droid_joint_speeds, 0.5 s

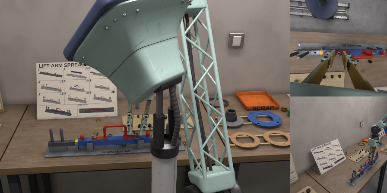R joints 14 22 119 10 38 -168, 645 -114 97, 5 10 -99, 55 83 11, 32. Torso joints 17. Base. Camera -490 549 869, 77 -48 -42, -53 -85 0

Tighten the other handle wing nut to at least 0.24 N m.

[-0.11, 0.02, -0.05, -0.31, 0.08, 1.49, 0.96, 0.000, 0.000, 0.000, 0.000]
